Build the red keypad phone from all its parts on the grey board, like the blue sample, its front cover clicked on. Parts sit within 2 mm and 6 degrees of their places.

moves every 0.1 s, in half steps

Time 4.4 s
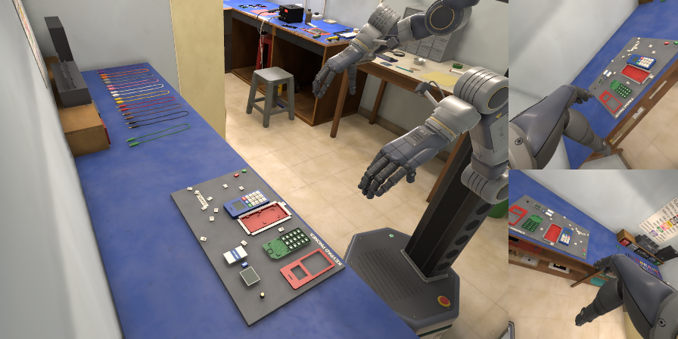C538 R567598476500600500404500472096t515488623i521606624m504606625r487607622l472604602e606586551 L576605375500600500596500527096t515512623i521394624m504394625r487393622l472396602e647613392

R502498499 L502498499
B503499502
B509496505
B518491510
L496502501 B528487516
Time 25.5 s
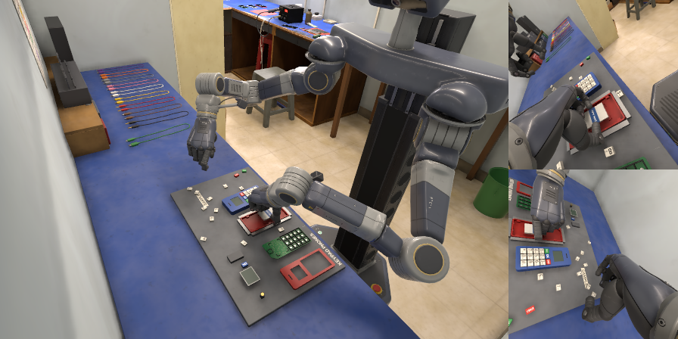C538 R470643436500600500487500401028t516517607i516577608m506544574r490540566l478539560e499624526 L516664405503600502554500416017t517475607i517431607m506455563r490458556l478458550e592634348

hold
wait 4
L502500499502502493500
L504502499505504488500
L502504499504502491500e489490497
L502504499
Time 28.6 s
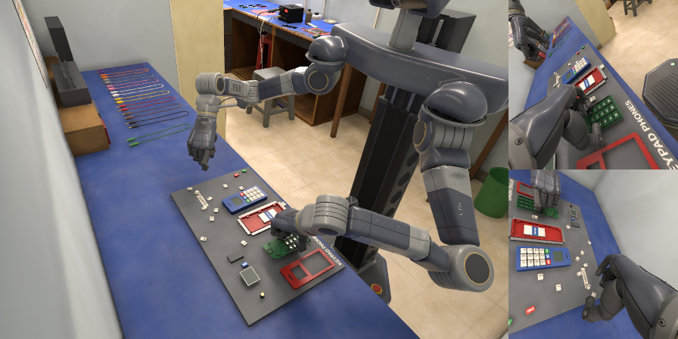C538 R470643436500600500486500401028t516517607i516577608m506544574r490540566l478539560e499624526 L530663381500600500553500415019t517477607i517430607m506456574r490459565l479461559e613635344

Lr500500501
L502500501
hold
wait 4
L502498499501500502500t500495499i500505500
hold
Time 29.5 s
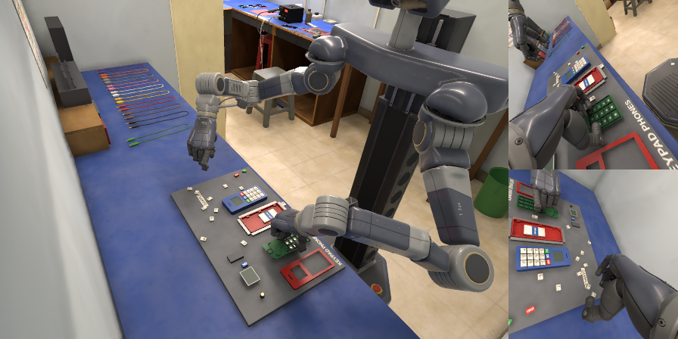C538 R470643436500600500487500401028t516517607i516577608m506544574r490540566l478539560e499624526 L530663381500600500553500416016t517475606i517432607m506456574r490459566l479461559e613636345

Lt500495500
L502500501i500503500
L502502501
Lt500498500
L502504499t500500499i500502499
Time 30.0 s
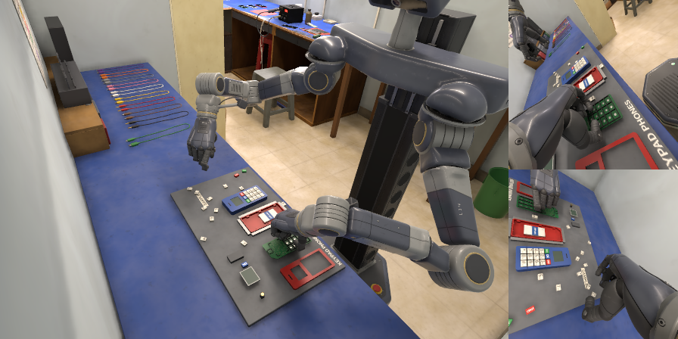C538 R470643436500600500487500401028t516517607i516577608m506544574r490540566l478539560e499624526 L530664381500600500553500415010t517471607i518435608m506456574r490459566l479461559e613636345

L500508500t500499500i500501500
L501506502t500500499i500502499
L502504501t500501500i500500501
Lt500500501
Lt500500501
Li500499500
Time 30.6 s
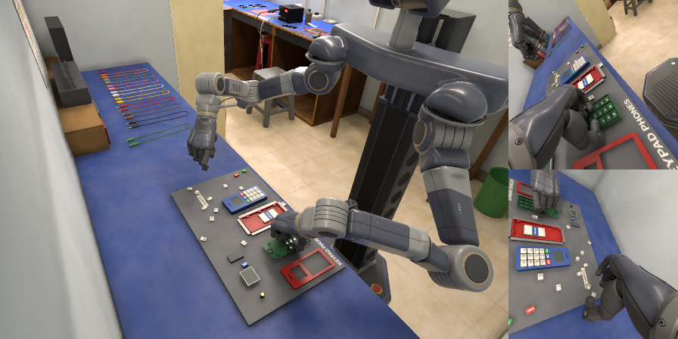C538 R470643436500600500487500401028t516517607i516577608m506544574r490540566l478539560e499624526 L530665381500600500553500415008t517470606i518436608m506456574r490459566l479461559e613637345

hold
Lt500496500i500504500
Lt500495500
Li500505500
Lt500501500i500501500
Lt501499498i501503498m500500499r500500499
Lt501497497i501505497m500500497r500500497l501500497
L502498499
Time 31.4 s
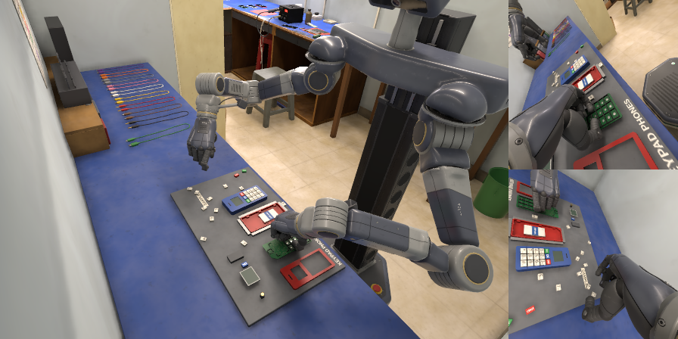C538 R470643436500600500487500401028t516517607i516577608m506544574r490540566l478539560e499624526 L530665381500600500553500415005t518468606i518439608m506456572r490459564l479461558e613637345

L502488499t500495498m500500497r500500497
L501478504m500500497r500500497l501500498
L492474517m500500497l500500498
L482478532i501505498m500500497r500500497l500500498
L471486552m500500497l500500498
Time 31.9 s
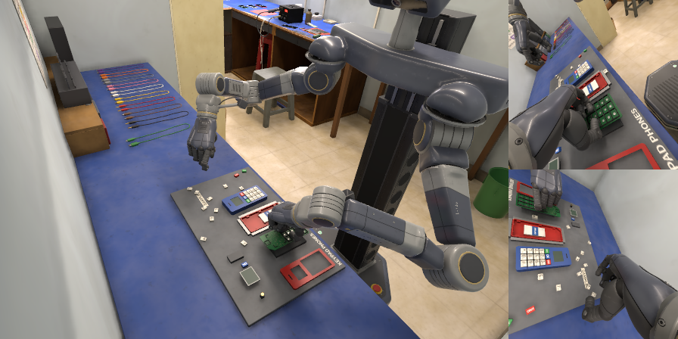C538 R470643436500600500487500401028t516517607i516577608m506544574r490540566l478539560e499624526 L527660386500600500554500416005t518468606i518439608m506456568r490460560l479461554e609635344

L460496567m500500497r500499497l500499498e442490501
L456500574e435488505
L458500572m500500497r500499498l500499498
L468506557
L480512539
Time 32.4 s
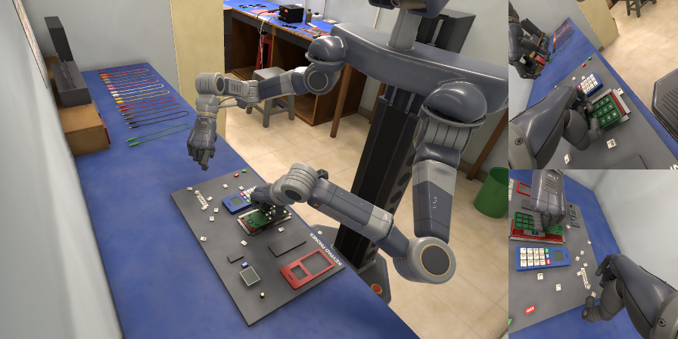C538 R470643436500600500487500401028t516517607i516577608m506544574r490540566l478539560e499624526 L516661404500600500553500415005t518468606i518439608m506456563r490459557l478459552e593633346

L493512519m500499499r499499499l500499499
L499510504
hold
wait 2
L502500501
hold
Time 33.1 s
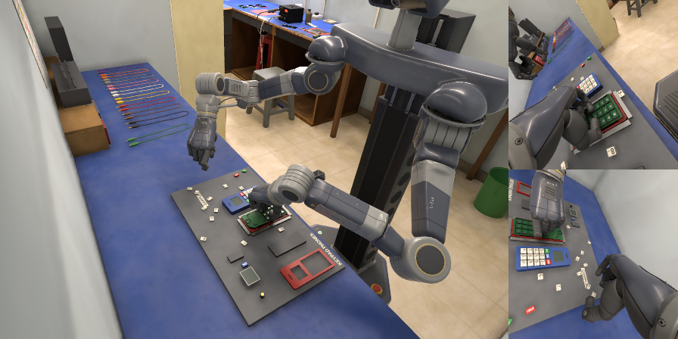C538 R470643436500600500487500401028t516517607i516577608m506544574r490540566l478539560e499624526 L515663405500600500553500416006t518468606i518439608m506455563r490458556l478458551e592634348

hold
L502498499
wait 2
L502502499505500505500
L501504498509500510500
L502504499
L502506499
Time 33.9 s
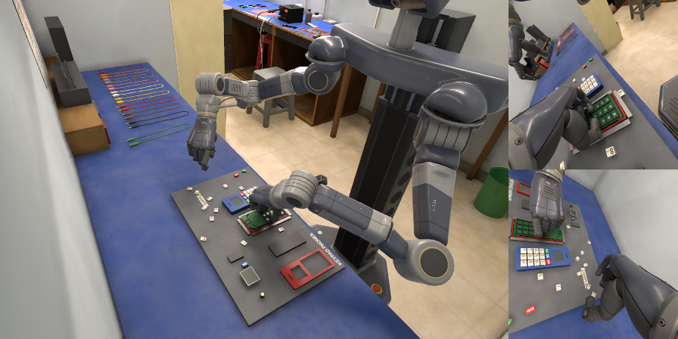C538 R470643436500600500487500401028t516517607i516577608m506544574r490540566l478539560e499624526 L515663405496600504553506416006t518468606i518439608m506455563r490458556l478458551e595637349

hold
hold
L506498500
L510498499
L508500500499500498500
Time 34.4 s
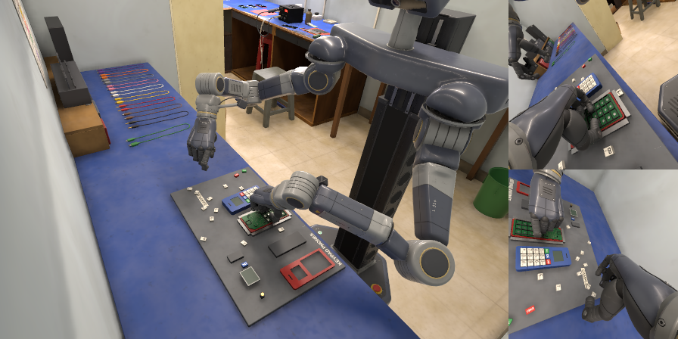C538 R470643436500600500487500401028t516517607i516577608m506544574r490540566l478539560e499624526 L516664405495600504553506416006t518468606i518439608m506455563r490458556l478458551e596637349

L502502501496500495500
L500502500494500493500
L500502500496500495500
hold
hold
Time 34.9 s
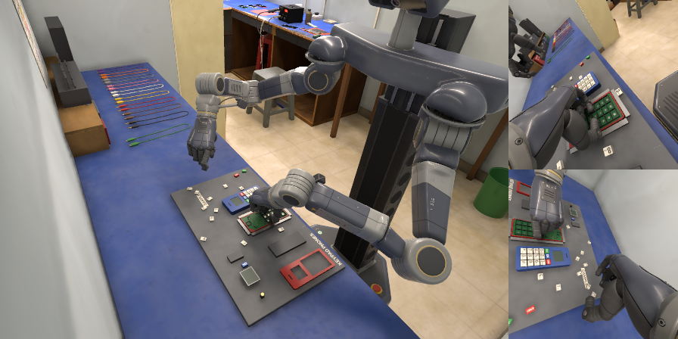C538 R470643436500600500487500401028t516517607i516577608m506544574r490540566l478539560e499624526 L516665405500600501554501416006t518468606i518439608m506455563r490458556l478458551e594636348

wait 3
Lt500498499i500503499
Lt500501500i500501500
Lt500502500i500498500
Lt500503501i500497500
Lt500502500m500500501r500500501l500500501
Lt500501500
L502496499i500499500
L502490501
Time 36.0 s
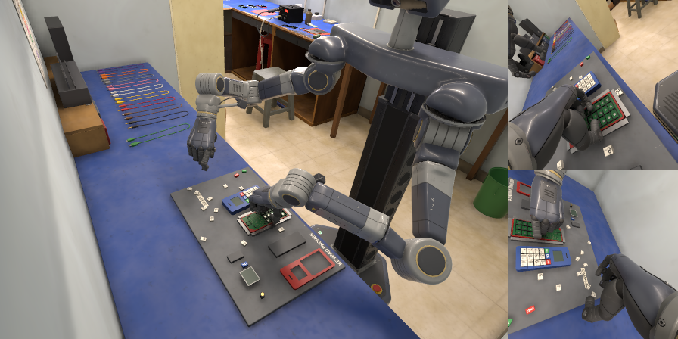C538 R470643436500600500487500401028t516517607i516577608m506544574r490540566l478539560e499624526 L516665405500600501554501416009t518470606i518436608m506455564r490458557l478458552e594636348

L500482492m500501502r500501502l500501501
L495474474m500501505r500500503l500500503
L488478449498500501500m500501507r500501504l501502505e498476484
L481488424m500501507l501500503e503474482
L479496408m500500505r500500502l501502503e504478484
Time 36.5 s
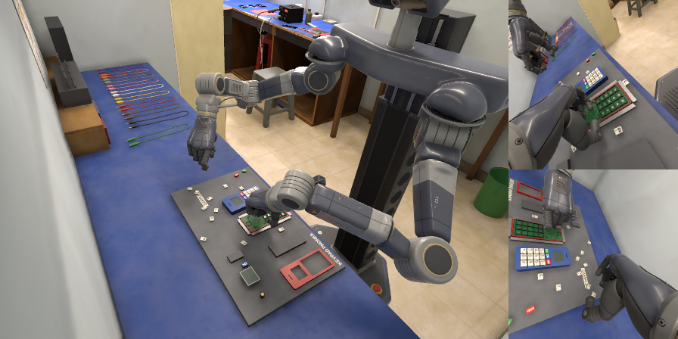C538 R470643436500600500487500401028t516517607i516577608m506544574r490540566l478539560e499624526 L513660394500600500554501416009t518470606i518435608m506457571r490459561l478460556e593631345

L478498406m500500503r500500502l501501503
L478498406r500500502
L476498407m500500501r500500502
L477500409498500499500r500500502l500500501
L479500408
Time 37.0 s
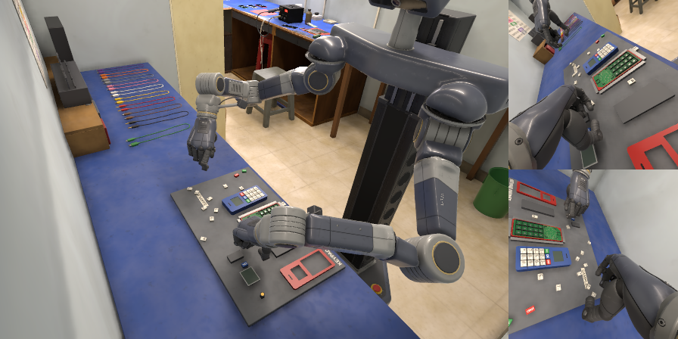C538 R470643436500600500487500401028t516517607i516577608m506544574r490540566l478539560e499624526 L506660368500600501554500416009t518470606i518435608m506457574r490459564l479461559e592626343

L482504420
L486512442r500501501
L492516465
L498512486
L502508499
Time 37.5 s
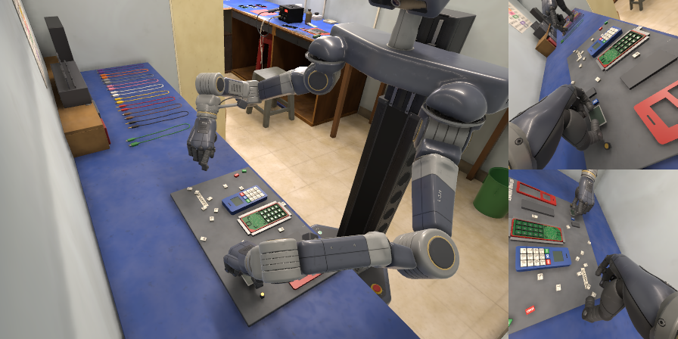C538 R470643436500600500487500401028t516517607i516577608m506544574r490540566l478539560e499624526 L503663354500600500554500416009t518470606i518435608m506457574r490460566l478461559e588623342

hold
hold
hold
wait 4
Lt499508500i499492499
L502498499501500502500t498512500i498489499
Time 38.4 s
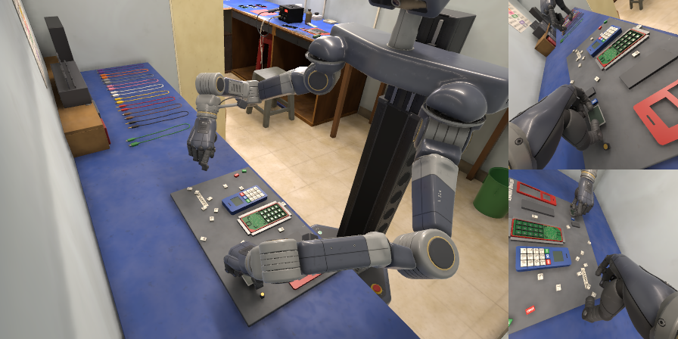C538 R470643436500600500487500401028t516517607i516577608m506544574r490540566l478539560e499624526 L503663354500600500554500416012t517472606i518434608m506457574r490460566l478461559e588623343

Lt499510500
hold
L502500501e499492496
Le499492496
hold
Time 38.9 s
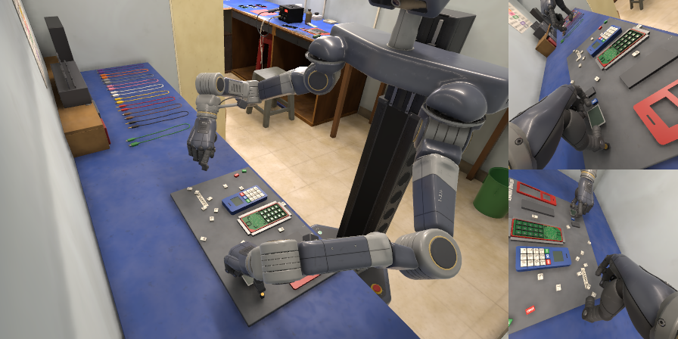C538 R470643436500600500487500401028t516517607i516577608m506544574r490540566l478539560e499624526 L503663354500600500554500416026t516482606i516424607m506457574r490460566l478461559e589622342

L502500499
hold
L502502501
L502504501
L502506501
hold
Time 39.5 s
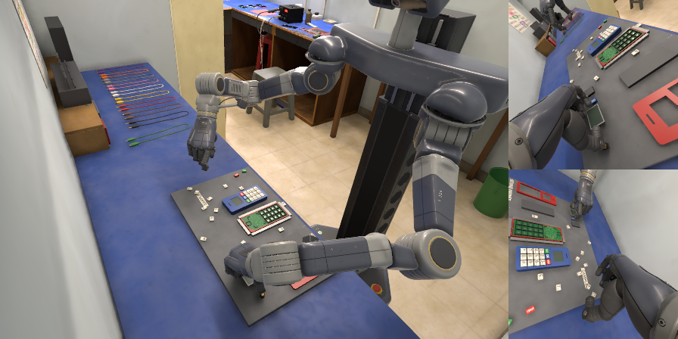C538 R470643436500600500487500401028t516517607i516577608m506544574r490540566l478539560e499624526 L503664354500600500554500416026t516482606i516424607m506457574r490460566l478461559e589623342

L501504502
hold
hold
L502498499
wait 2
L502498501
Lt501492500i501508500
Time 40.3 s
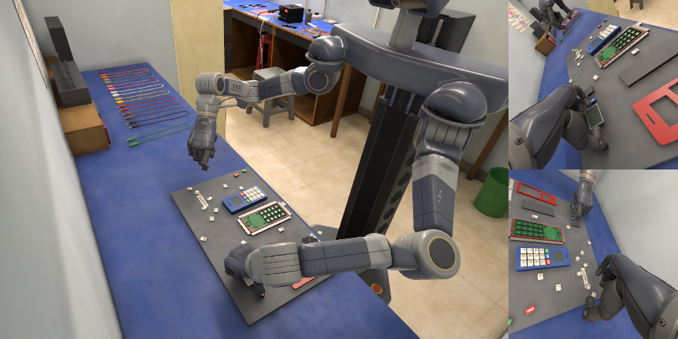C538 R470643436500600500487500401028t516517607i516577608m506544574r490540566l478539560e499624526 L503665354500600500554500416026t516482606i516425607m506457574r490460566l478461559e589623342

Lt500495500i500501500
Lt500497499i500503499m500500498r500500499l500500499
Lt499501499i500502499m500499500r500499500l501500500
Lt500499499i501506499m500500498r500500498l501500498
Lt500497499m500500497r500500497l501500497
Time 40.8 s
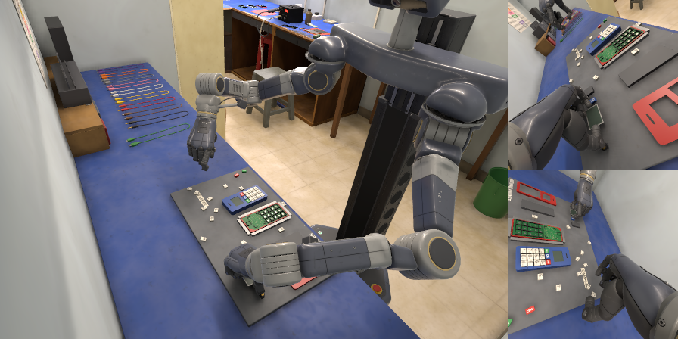C538 R470643436500600500487500401028t516517607i516577608m506544574r490540566l478539560e499624526 L503665354500600500554500416023t516480606i517428607m506456572r490460565l479461558e589623342

L502492501r500500497
L502482501t501495499i501505499m500500497r500500497l501500497
L503474512m500500497r500500497
L504476530m500500497l500500498
L507482556499500498500m500500497r500499497l500500498
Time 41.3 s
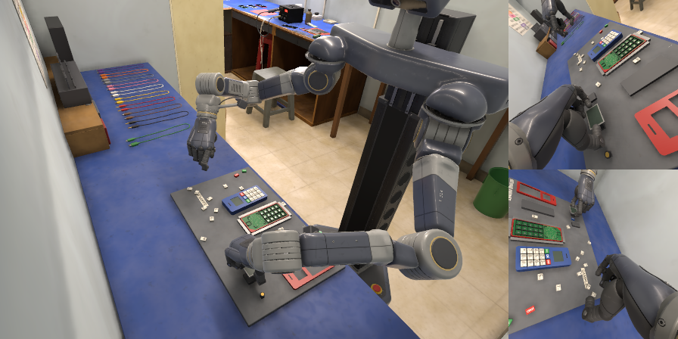C538 R470643436500600500487500401028t516517607i516577608m506544574r490540566l478539560e499624526 L503660359500600500554500416022t517480607i517428608m506456567r490460560l479461554e589623342

L509490585501500498500
L512496603501500498500t499495498m500500497r500499497l500499498e500516508
L511498607501500498500e496514509
L512500605e489516513
L512500605501500498500t500496499i500506498m500499498r500499499l500499499e484516517
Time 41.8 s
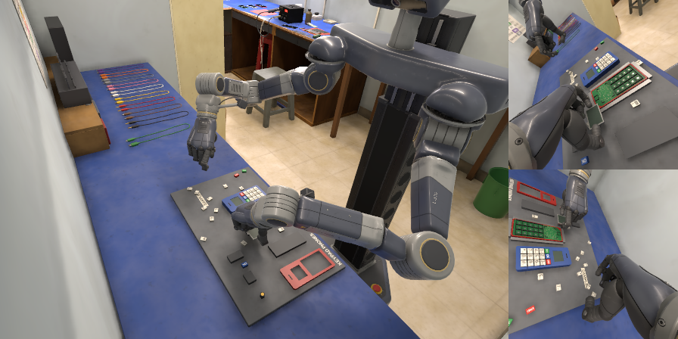C538 R470643436500600500487500401028t516517607i516577608m506544574r490540566l478539560e499624526 L506660386502600501554499416022t517479607i517428608m506456564r490459557l479460552e589627344

L511504592e483512515
L508510568502500499500
L505512540r499499499l500499499
L502510516
L503506503
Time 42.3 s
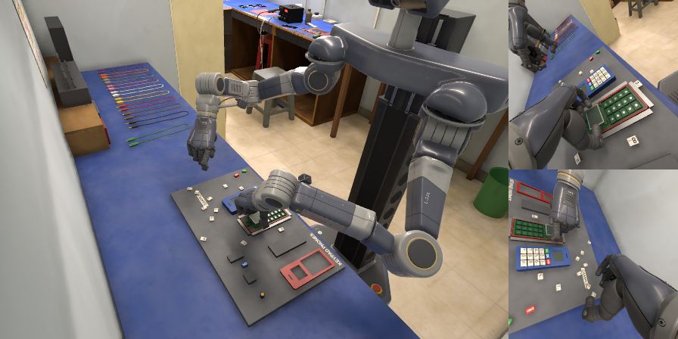C538 R470643436500600500487500401028t516517607i516577608m506544574r490540566l478539560e499624526 L507662400503600501554500416023t517480607i517428608m506455562r490458556l478458551e586630347

hold
L502500499
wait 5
L504500499502500499500
L503500497504500501500
L503502497
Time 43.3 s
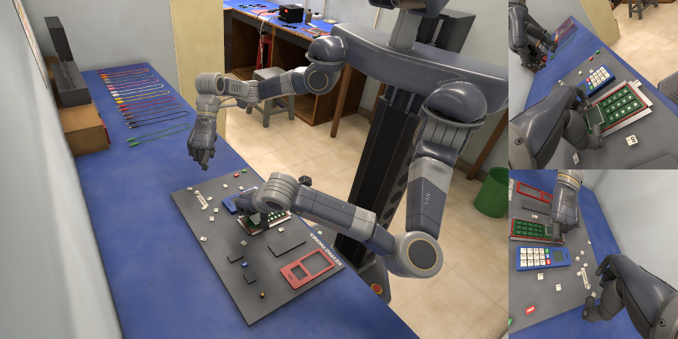C538 R470643436500600500487500401028t516517607i516577608m506544574r490540566l478539560e499624526 L507663399503600503554501416023t517480607i517428608m506455562r490457556l478458550e587631348

L502506499
L502508501
L502506501
L502504499
L502502499
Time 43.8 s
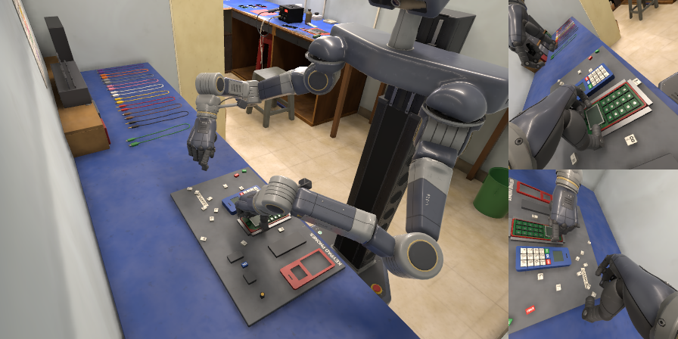C538 R470643436500600500487500401028t516517607i516577608m506544574r490540566l478539560e499624526 L507665399503600504554502416023t517480607i517428608m506455562r490457556l478458550e587632348

hold
hold
L502500499
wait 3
Lt500498499i501503499
Lt500500501i500501500
Lt500502500i500498500
Lt499503500i499497500
Lt500502500
Lt500501500m500501504r500502502l500501501
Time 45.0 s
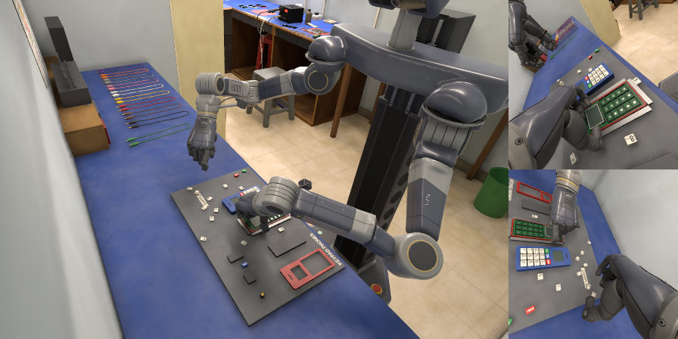C538 R470643436500600500487500401028t516517607i516577608m506544574r490540566l478539560e499624526 L507665399503600503554502416027t516482607i516425608m506455563r490458556l478458550e587632348

L502494501m500501506r500502506l501502505
L502486501m500500506r500501505l501502504
L503480489m500500506r500500503l501501506
L504476470m500500506r500500502
L503480443r500500502l500500504
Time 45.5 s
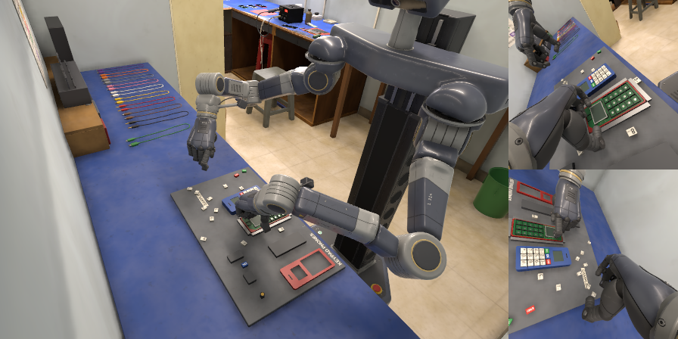C538 R470643436500600500487500401028t516517607i516577608m506544574r490540566l478539560e499624526 L507661395502600503554502416026t517482607i516425608m506457573r490459562l479461558e588630347

L506488415498500501500r500500502l500500502e519482480
L506494401r500500502e521480480
L506498395499500502500r500500502e519486485
L506498395497500503500r500500502e515484486
L507500396r500500502e508480485
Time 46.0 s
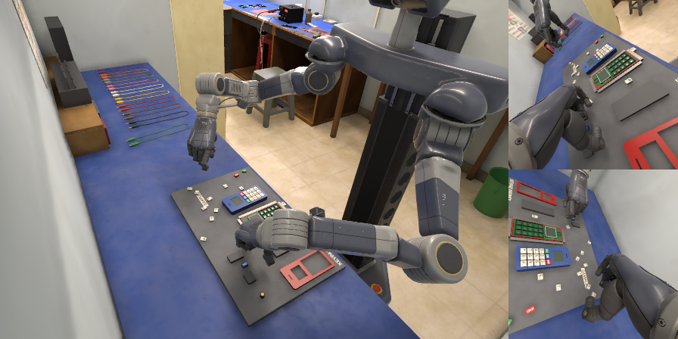C538 R470643436500600500487500401028t516517607i516577608m506544574r490540566l478539560e499624526 L509660367501600502554501416026t517482607i516425608m506456574r490459565l478461559e594626342

L505500399498500501500
L507500396498500501500
L506504409496500501500
L505512434
L502514462
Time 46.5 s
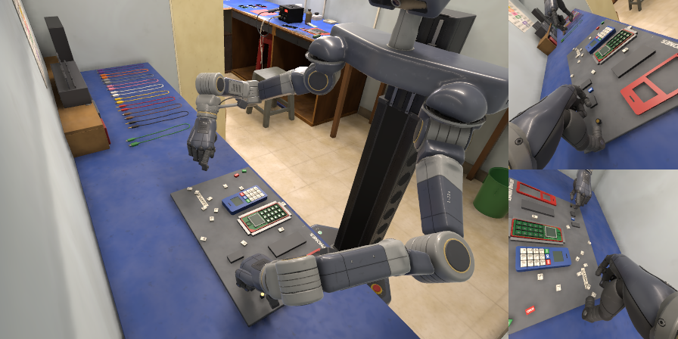C538 R470643436500600500487500401028t516517607i516577608m506544574r490540566l478539560e499624526 L510662343500600500554500416026t517482607i516425608m506456574r490459566l478461559e593622340

L502512485
L501508498
hold
hold
hold
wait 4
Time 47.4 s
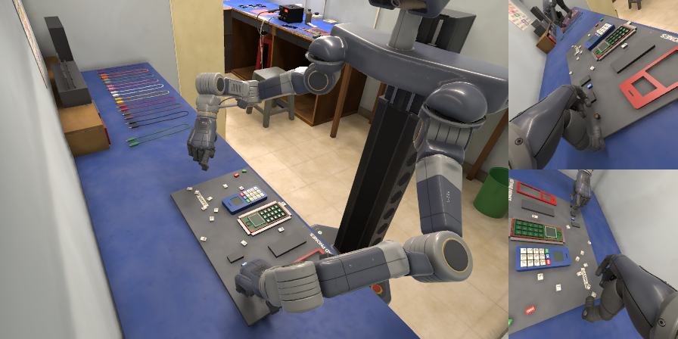C538 R470643436500600500487500401028t516517607i516577608m506544574r490540566l478539560e499624526 L510663342500600500554500416026t517482607i516425608m506456574r490459566l478461559e593622340

L503500503501502502500t500491500i501509500
Lt501488500i502512500
Li502512500
Lt501494499i501506499
Lt500497499i500503499
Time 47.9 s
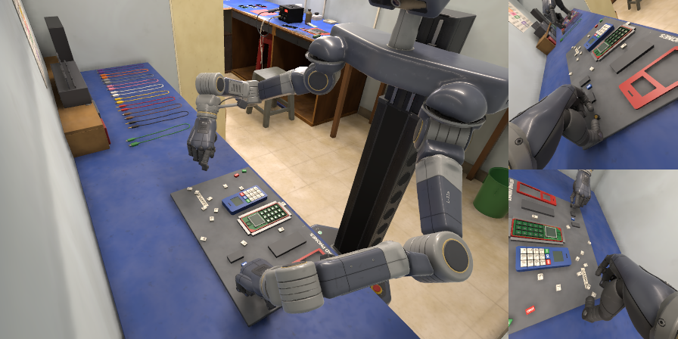C538 R470643436500600500487500401028t516517607i516577608m506544574r490540566l478539560e499624526 L510663342500600500553500415007t518470607i518438608m506456574r490459566l478461559e593622340

L502500501t499505499i500502499
Lt499503499i500505499m500500498r500500498l501500499
Lt500498500i500501500m500500501r500501500l501500501
Lt501497501m500500501
L502500501t501496501r500500501
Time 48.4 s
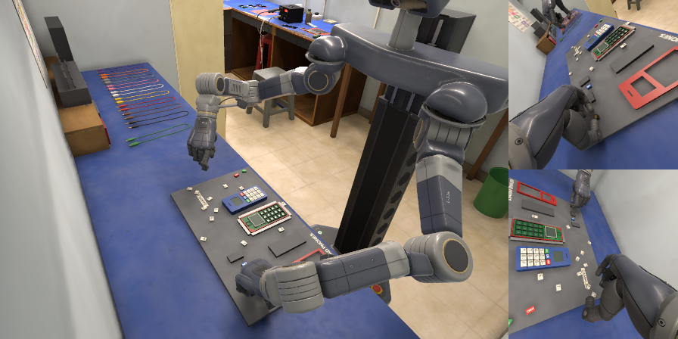C538 R470643436500600500487500401028t516517607i516577608m506544574r490540566l478539560e499624526 L510664343500600500553500415006t517469607i518440607m506457574r490460566l479461560e593622340

Lt500500499i500501500l500501500
L502500499t500498498i500504499m500500498r500499498l500500498
L502504499t500499500i500499501m499500500r500499500l500500499
L501506502i500498501m500500501r500500501
L501506502l500500501
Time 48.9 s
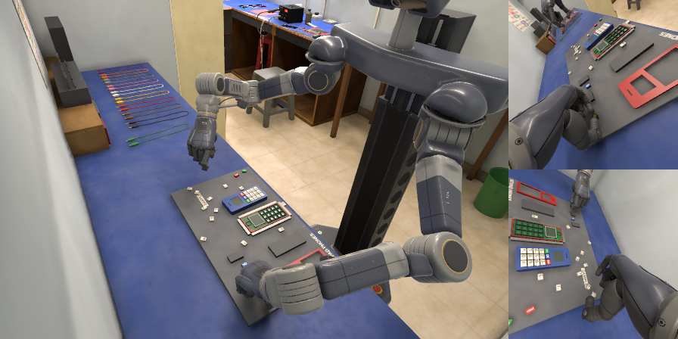C538 R470643436500600500487500401028t516517607i516577608m506544574r490540566l478539560e499624526 L510665342500600500553500415005t518468606i518439608m506457574r490460566l479461559e593623340

hold
L502500501
L502500501
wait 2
Lt500496500i500505500
Lt500495500
Li501505500
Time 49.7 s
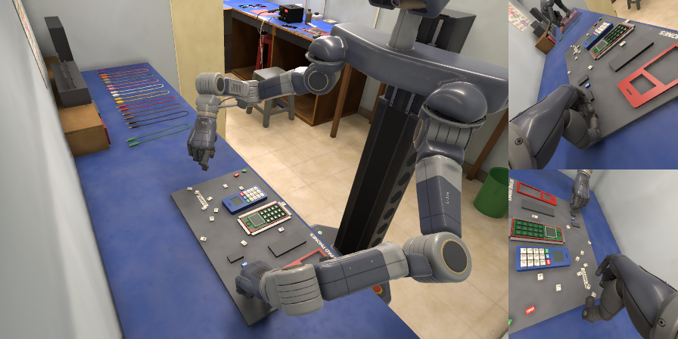C538 R470643436500600500487500401028t516517607i516577608m506544574r490540566l478539560e499624526 L510665342500600500553500415002t518466607i518441608m506457575r490460567l478461560e593623341

Li501506500
Lt500501498i500503498m500500499r500500499
Lt500499498i500504497m500500497r500500497l501500498
L502498499t501497497
L502488501t501494498i501504499m500500497r500500497l501500497e501488496
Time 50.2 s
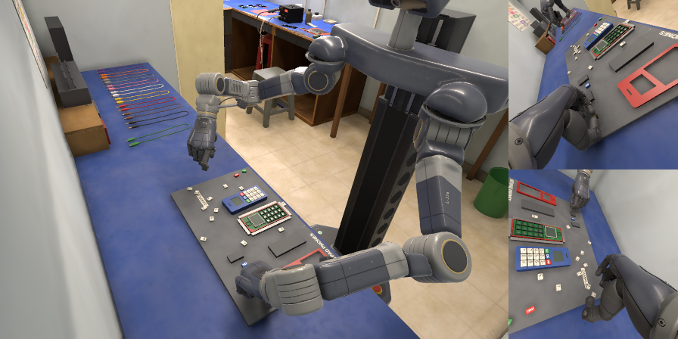C538 R470643436500600500487500401028t516517607i516577608m506544574r490540566l478539560e499624526 L510665342500600500553500415000t517466606i519445608m507456572r490460564l479461558e593623341

L501476504t500496498i500502499m500500497r500500497
L499474519t500497499i500502499m500500497r500500497l500500498
L495478541m500500497l500499498
L490486569r500499498
L488492591
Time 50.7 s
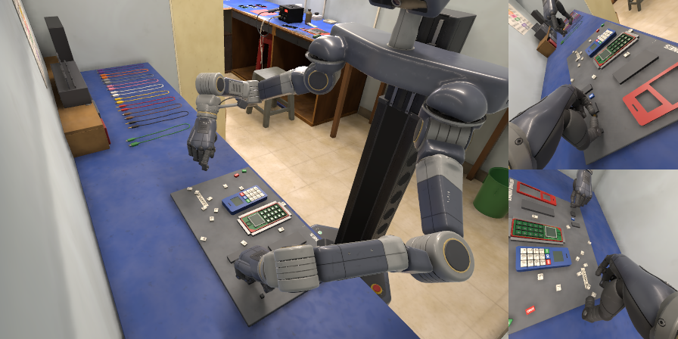C538 R470643436500600500487500401028t516517607i516577608m506544574r490540566l478539560e499624526 L508660351500600500553500415000t518465606i519444608m507456568r490460561l479460555e593622340

L485498597e488514509
L484500600e484510511
L484498600e479510514
L485498597e474510518
L485500597500498500500e470508519
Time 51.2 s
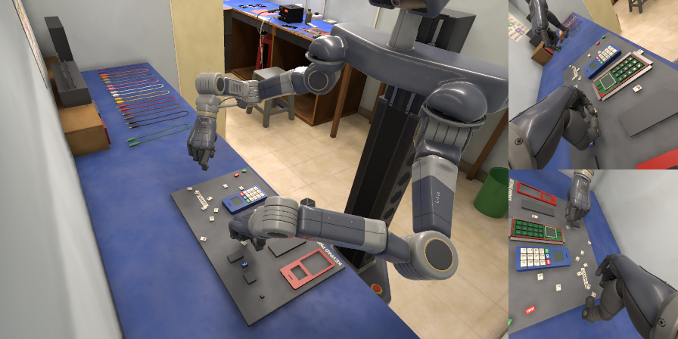C538 R470643436500600500487500401028t516517607i516577608m506544574r490540566l478539560e499624526 L503660378500600500553500415000t518465606i519444608m507456568r490459560l479460554e589626344

L487502595e468506519
L490506575e473506516
L495510551
L499512525
L502510506
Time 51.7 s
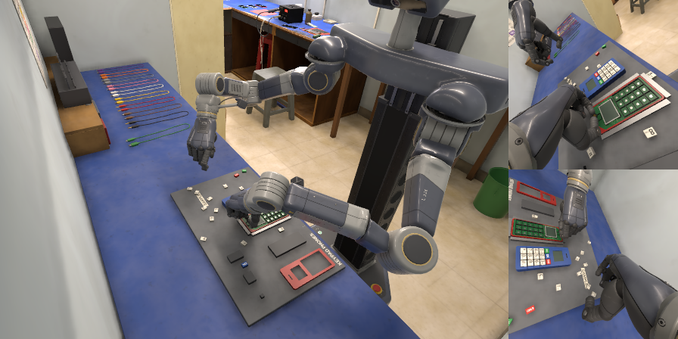C538 R470643436500600500487500401028t516517607i516577608m506544574r490540566l478539560e499624526 L501662396500600499554499416000t518465606i519444608m507456568r490459560l479460554e583627348

hold
L502500499
hold
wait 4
L504500499
hold
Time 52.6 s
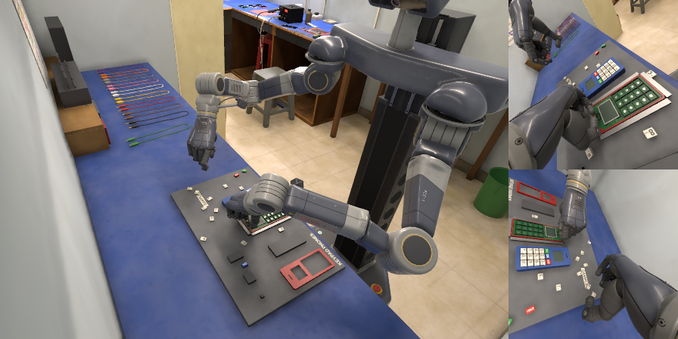C538 R470643436500600500487500401028t516517607i516577608m506544574r490540566l478539560e499624526 L501663396500600500554500416000t518465606i519444608m507456568r490459560l479460554e583628348

L504504499500502500500
L502506501
L502506501
L502504499
L502504499
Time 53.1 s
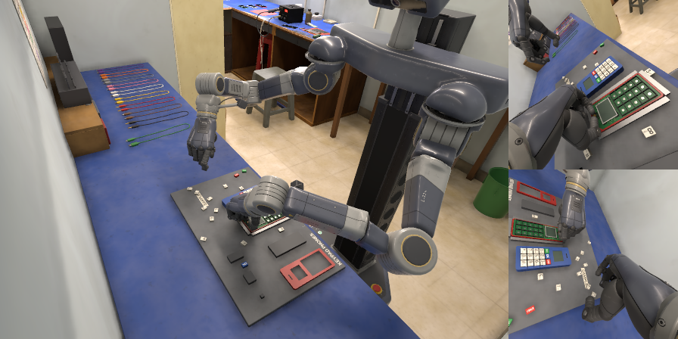C538 R470643436500600500487500401028t516517607i516577608m506544574r490540566l478539560e499624526 L501664396500600500553500415000t518465606i519444608m507456568r490459560l479460554e583629348

hold
hold
L502500499
hold
hold
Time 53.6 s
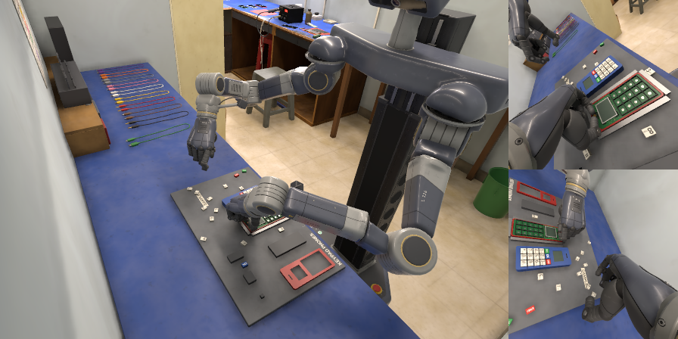C538 R470643436500600500487500401028t516517607i516577608m506544574r490540566l478539560e499624526 L501665396500600500553500415000t518465606i519444608m507456568r490459560l479460554e583629348

Lt500499500i500501500
Lt500499500i500500501
Lt500502500i500498500
Lt500503501i500497500
Lt500503500i499496500
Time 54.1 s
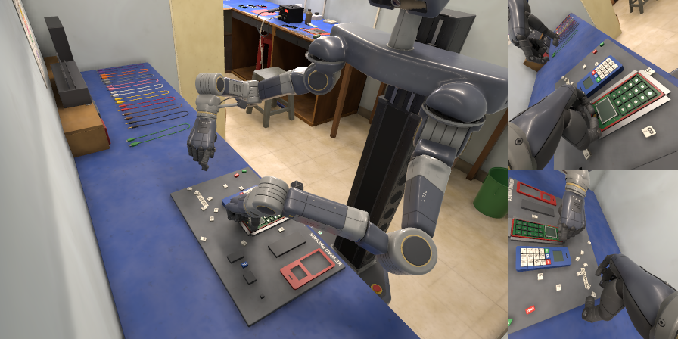C538 R470643436500600500487500401028t516517607i516577608m506544574r490540566l478539560e499624526 L501665396500600500553500415001t517466607i519443608m507456568r490459560l479460554e583629348

Lt500501500
Li499497500
Li500498500m500500502r500500502l500500502
L502494501m500499503r500501503l500502503
L502488501m500500505r500502503
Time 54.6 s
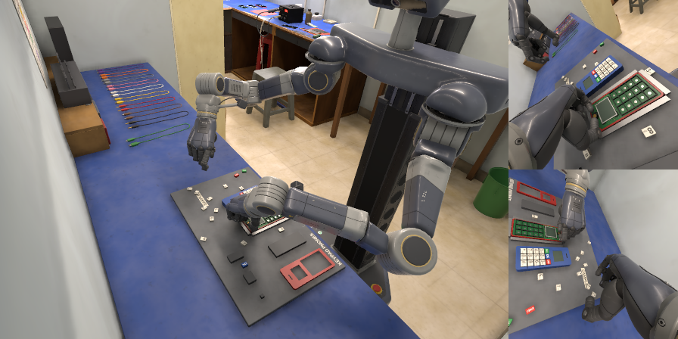C538 R470643436500600500487500401028t516517607i516577608m506544574r490540566l478539560e499624526 L501664396500600500553500415004t517467607i518439608m507456569r490459562l479460556e583629348

L501480498501492502500m500500505r500501503l500501503
L500476494501476502500m500500502
L500480485500454500500m500500502
L500490479500434500500r500499501
L502496477500422500500r500499501e531508492
